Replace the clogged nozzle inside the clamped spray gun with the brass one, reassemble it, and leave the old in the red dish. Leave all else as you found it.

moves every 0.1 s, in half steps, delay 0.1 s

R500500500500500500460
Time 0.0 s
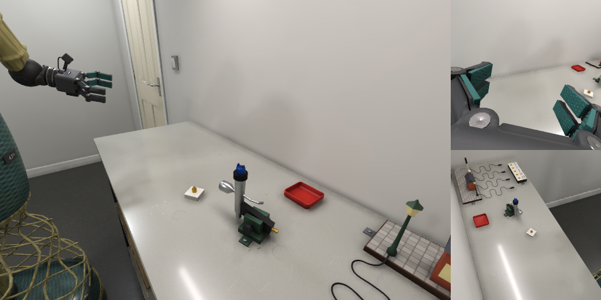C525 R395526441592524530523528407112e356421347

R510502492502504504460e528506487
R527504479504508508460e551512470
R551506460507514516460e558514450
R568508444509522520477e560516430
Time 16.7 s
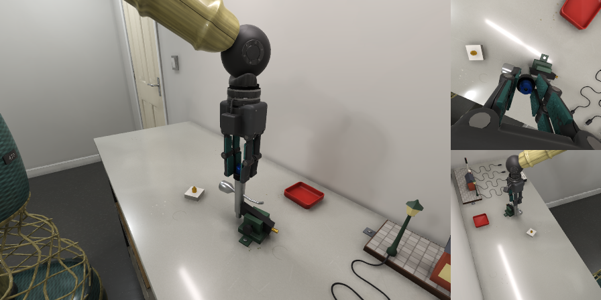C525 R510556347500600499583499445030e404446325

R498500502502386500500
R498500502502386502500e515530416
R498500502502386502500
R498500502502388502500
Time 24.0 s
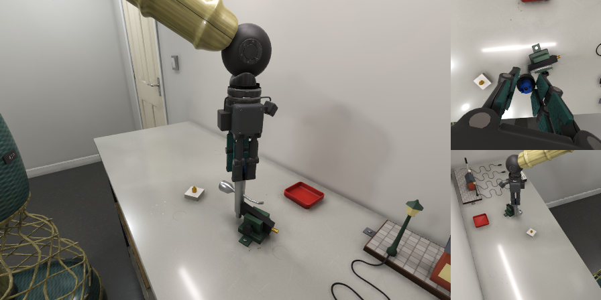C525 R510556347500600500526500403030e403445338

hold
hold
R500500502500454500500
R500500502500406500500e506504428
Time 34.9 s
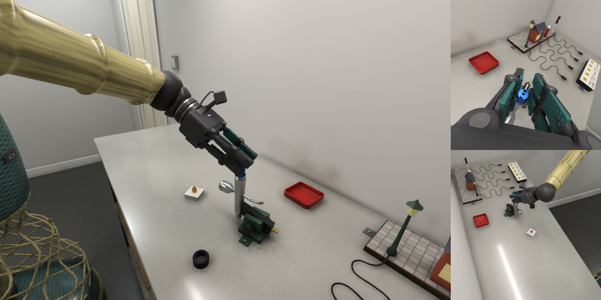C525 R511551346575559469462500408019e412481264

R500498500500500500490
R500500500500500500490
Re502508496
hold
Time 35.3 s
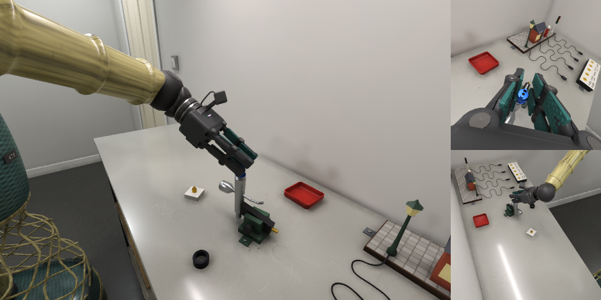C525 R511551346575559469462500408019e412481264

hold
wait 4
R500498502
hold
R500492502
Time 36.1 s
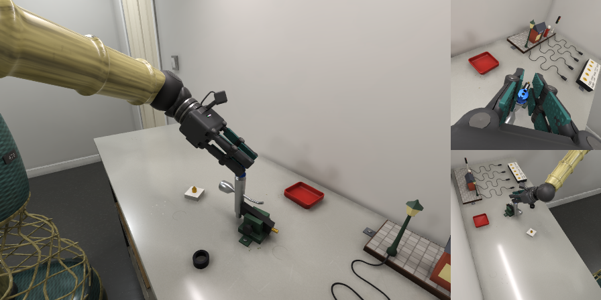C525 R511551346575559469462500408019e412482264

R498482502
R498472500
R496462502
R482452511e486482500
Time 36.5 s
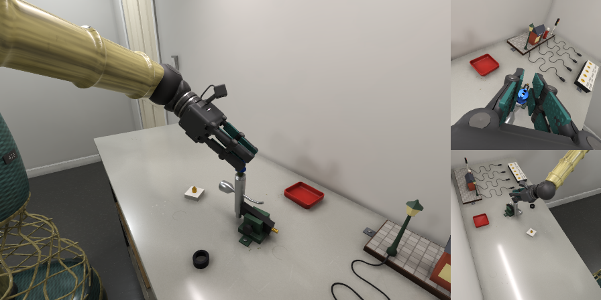C525 R511547346575559469462500408019e411480264

R461448523e484478503
R437458534e486472510
R421476539498502500500e490472514
R423516527e498488510
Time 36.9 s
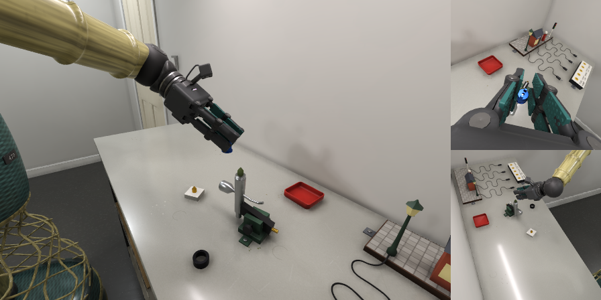C525 R501538351575559469462501408019e408476264

R440558504500504500500e504508498
R465584479e510526486
R485592465e513538478
R495592462e513544474
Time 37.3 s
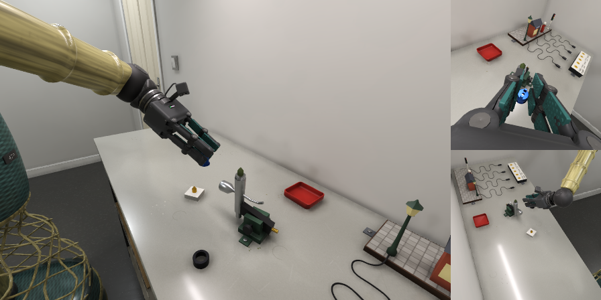C525 R490550351575558468460501408019e408476264

R499594458500502502500e513546474
R501592456e513546476
R501592458500502500500e513546478
R501586468e514542486
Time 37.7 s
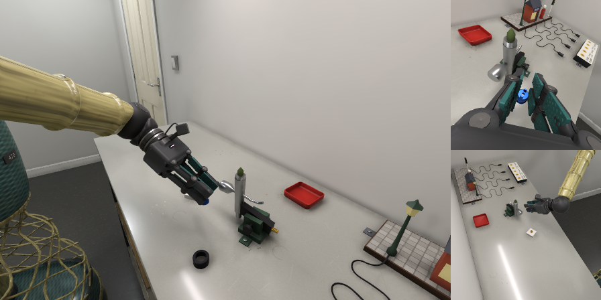C525 R490571341574559467459500409019e411486258

R501576480e516536495
R500554490
R498528498500500500517
R498510502
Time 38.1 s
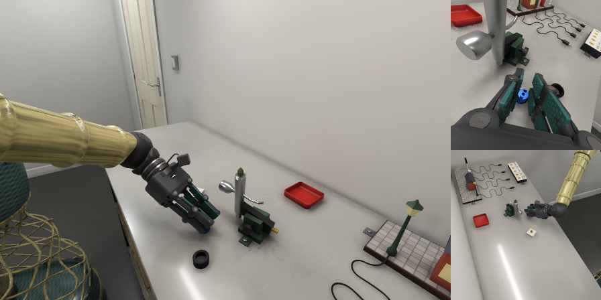C525 R491585337574558466458500409019e414493257

hold
hold
hold
hold
R496482502
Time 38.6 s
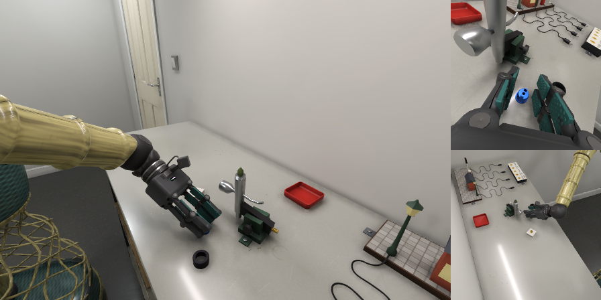C525 R491586337574558466458500409036e415494257

R492462504500500500494
R494444506e482482489
R498432504e478482485
R504420504500498500500e471472483
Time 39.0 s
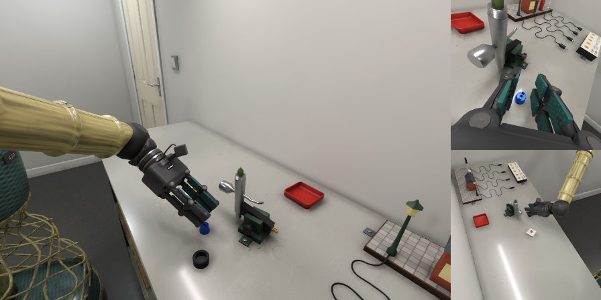C525 R490577338574558466458500409030e412491256

R506410504e468470485
R510404508500498500500e472468491
R518408515e480466501
R533420527500498500500e495466522
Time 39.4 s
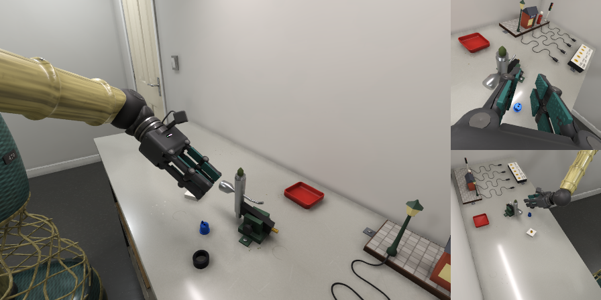C525 R491558339574559468460501408030e406485253

R549436538498498500500e509470538
R557460544498498500500e520476549
R551482542500498500500e524484547
R531494525
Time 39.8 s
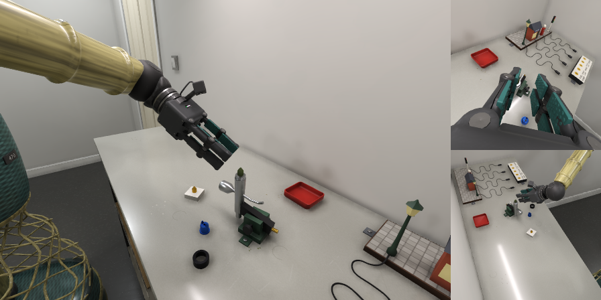C525 R502546347574559468461500408030e407479260

R510498508500498498500
hold
hold
hold
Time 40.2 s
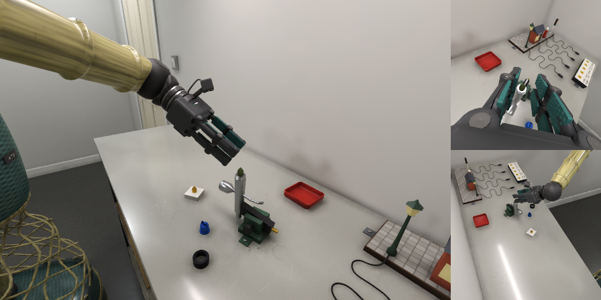C525 R504546349575559469462500408030e409477264

hold
R510510496
R522520491500500500490
R528526489
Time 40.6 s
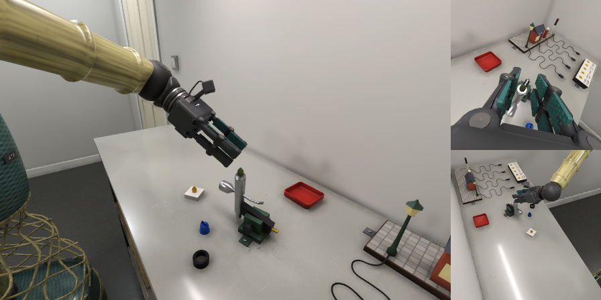C525 R506547348575558469462500408030e410478264

R526524491
R516516495
R508510496
R504504498
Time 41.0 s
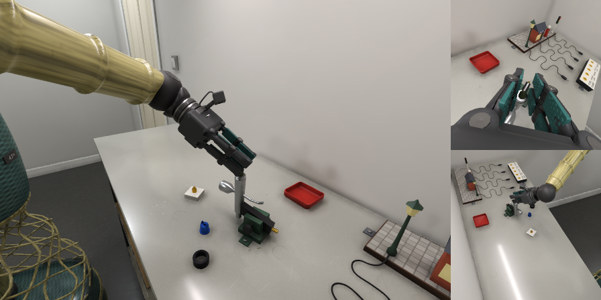C525 R511552346575559469462500408020e412480265

hold
hold
R498500502500500500480
hold
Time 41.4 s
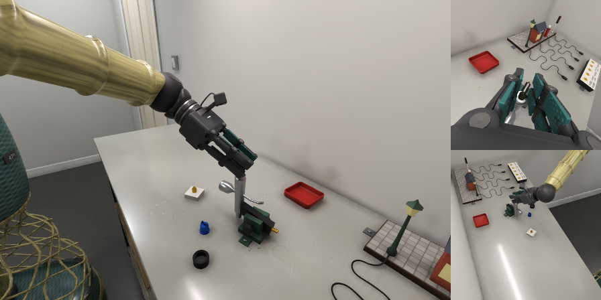C525 R511552346575558469462500408020e412480265

hold
hold
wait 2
R500488502e500504496
R502478504
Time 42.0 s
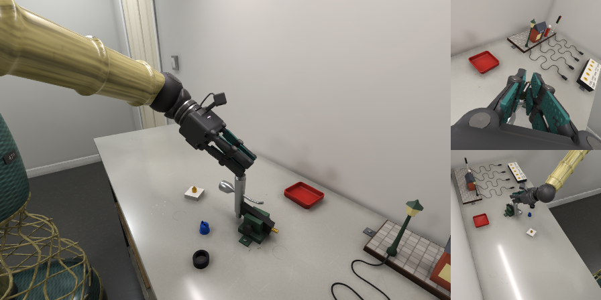C525 R511552346575559469462500408012e412480265

R511464518
R523456539500498498500
R542472559e526484561
R558498568498498498500e541498575
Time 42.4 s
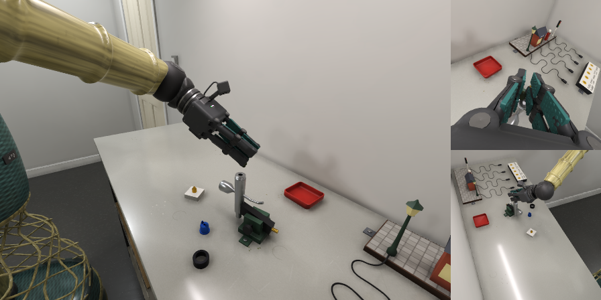C525 R514546350575558470462500407012e413478268

R572522558e546510574
R577536545e544520564
R579544533500498496500e542530555
R581548525500496496500e542536551
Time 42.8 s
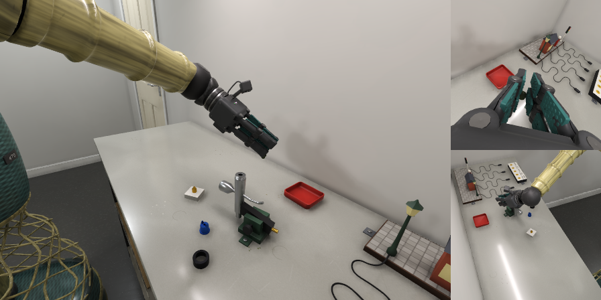C525 R528549362576558469463500407012e422479284

R583552521e538538547
R581552517e538542547
R582554515500498498500e538546549
R580556515500496496500e534546547
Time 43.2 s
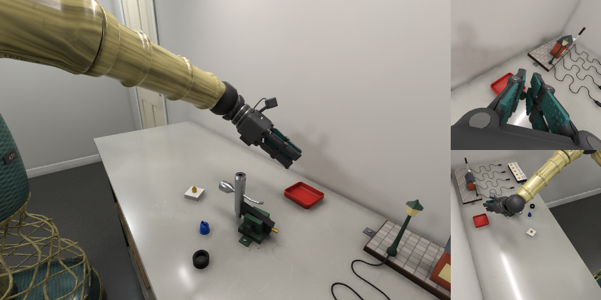C525 R546559367577557470464500407012e431487295

R560556510e529544537
R538552505e521538525
R516532503e512522510
hold
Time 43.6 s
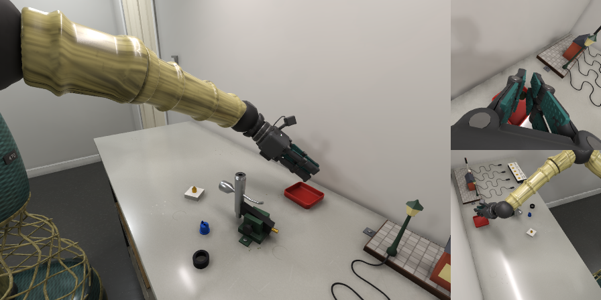C525 R559571369578556471465501406012e437496304

hold
hold
R502518504
R504536508
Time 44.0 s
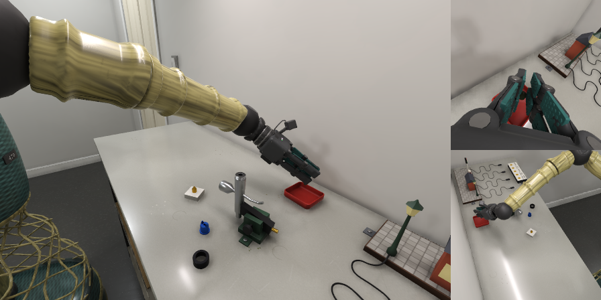C525 R559573369578556472465501406012e438497304

R506544510
R504540508e512524512
R500528506e508520504
R498518502500500500517
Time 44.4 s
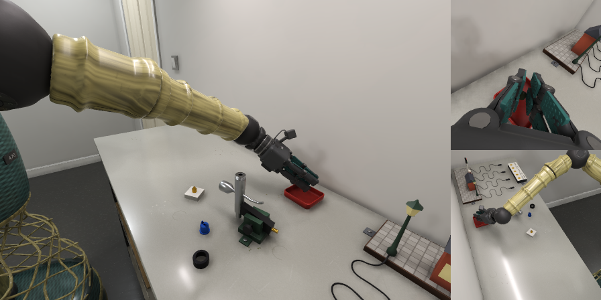C525 R561581371578556472465501406012e440501307

R500508500
hold
hold
hold
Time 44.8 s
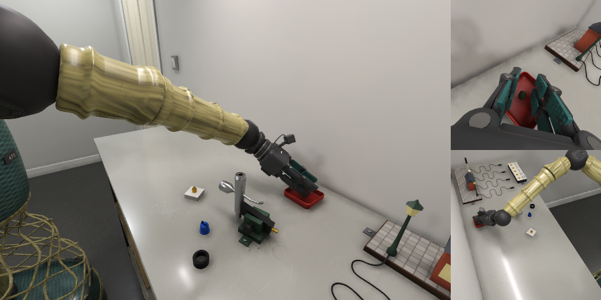C525 R561583371578556472465501406029e440503307

hold
hold
R498486502
R496470502
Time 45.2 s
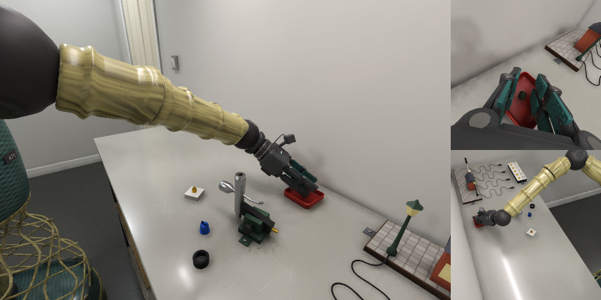C525 R561583371578556472465501406029e440503307

R484448501500498500500e487472484
R468438501e481464471
R438450500500498500500e475460461
R412476501500498502500e474462455
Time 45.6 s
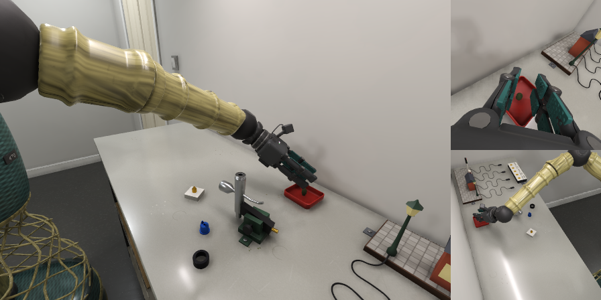C525 R557574371578556472466501406029e438497304

R400494503500496502500e474468455
R398498503e475470459
R398500501500498502500e477476463
R398500503e477478465
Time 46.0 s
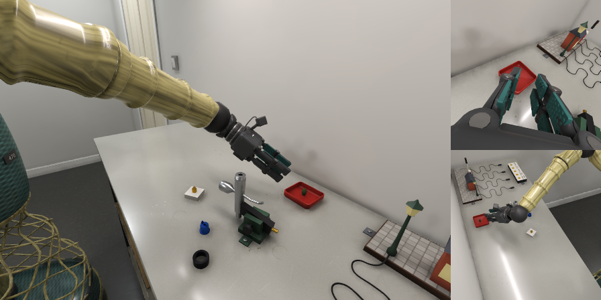C525 R537571371579556474469501405029e432490295

R398502503500498502500e479480469
R396502502500498502500e479480471
R396502502500498504500e481482473
R396500502e481482477
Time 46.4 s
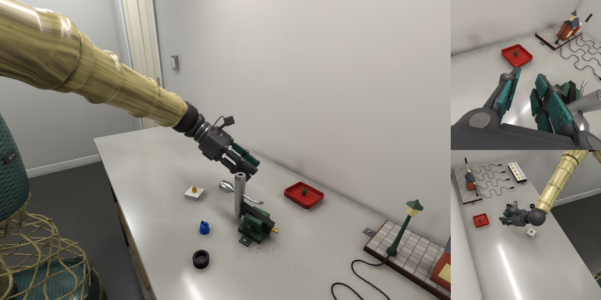C525 R516571372579556476471501404029e427485287

R398500503500498502500e483484481
R398502503500498502500e483484483
R398506503500498502500e486486490
R400512503500498502500e490490494
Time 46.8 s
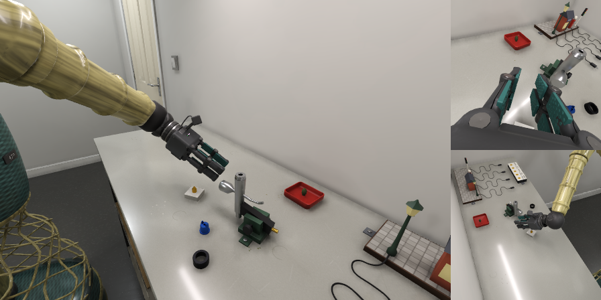C525 R494571372579557478473501404029e423481282

R416522503500498502500e500498502
R436530502e506504506
R466522501
R490510502
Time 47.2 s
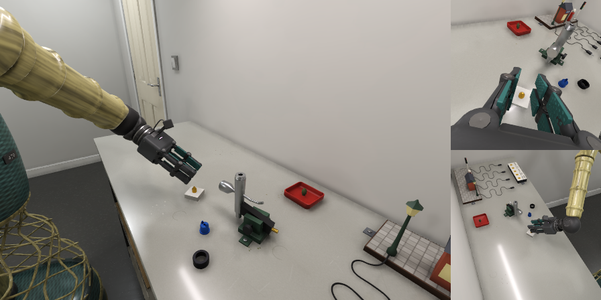C525 R475575373579558480474501403029e422480282

hold
hold
hold
hold
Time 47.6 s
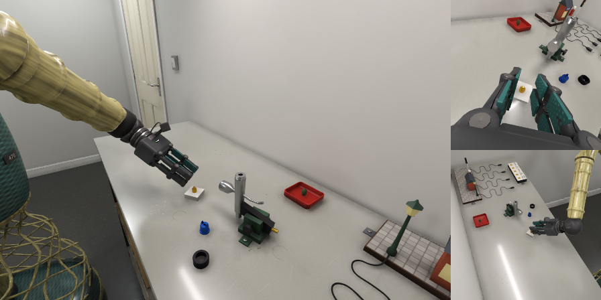C525 R474576373579558479474501403029e422481282

R508510498
R518522495500500500491
R524528493
R524524495
R516518497e508516498
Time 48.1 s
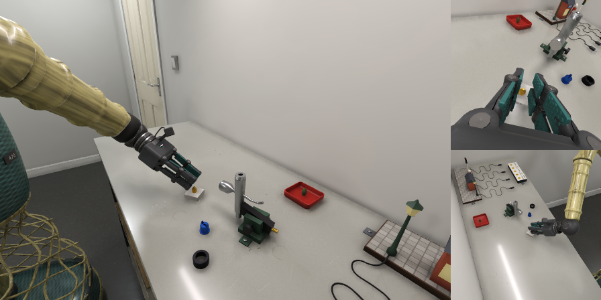C525 R478580372579558479474501403020e424483283

R508512498e506512496
hold
hold
hold
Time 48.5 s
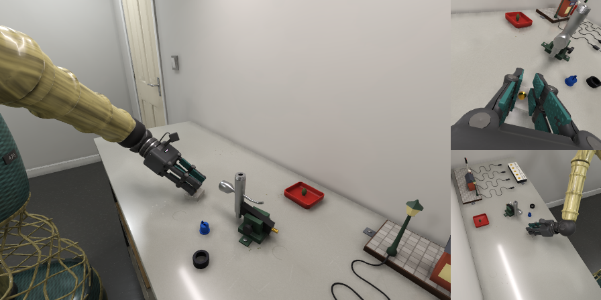C525 R480583371579558479474501403020e425485283

R500500500500500500479
hold
hold
hold
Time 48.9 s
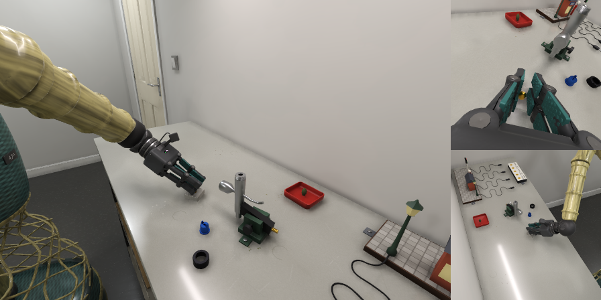C525 R480583371579558479474501403013e425485282

hold
hold
R500490502
R500476502
R502448498e478476485
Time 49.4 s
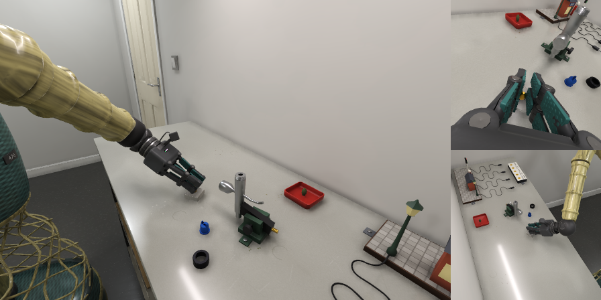C525 R480582372579558479474501403013e425485282

R506422494500504500500e471470477
R508400492500506500500e463462475
R512394488498506500500e461460475
R527398479498506500500e461466471
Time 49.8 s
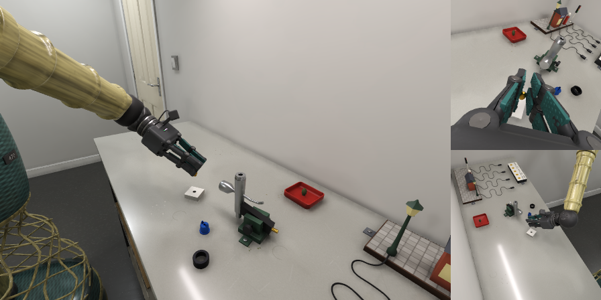C525 R482564370578558477472501404013e419478278

R543408465500508500500e465478467
R564434450500508500500e475496461
R578460439500508500500e485512461
R586482433500506498500e493522466
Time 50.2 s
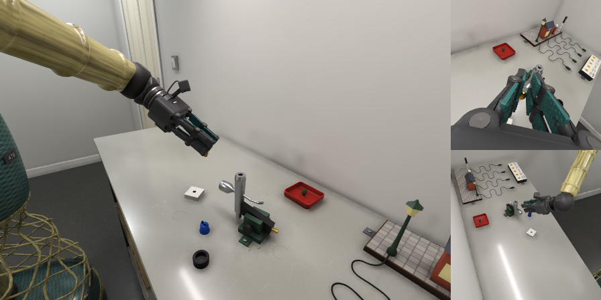C525 R492547361576559473466500406013e411474271

R586496433500506498500e497526470
R572514444500504498500e505526480
R551524460498504498500e508522490
R525520479
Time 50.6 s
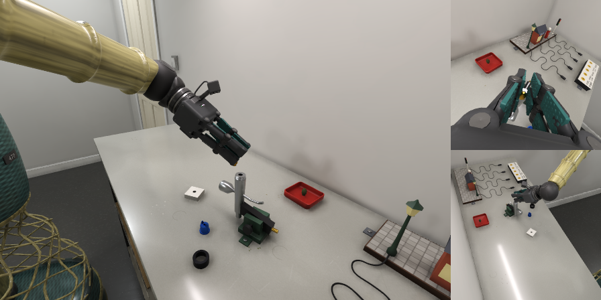C525 R509547348575559470462501407013e411479264

R506508494
hold
hold
hold
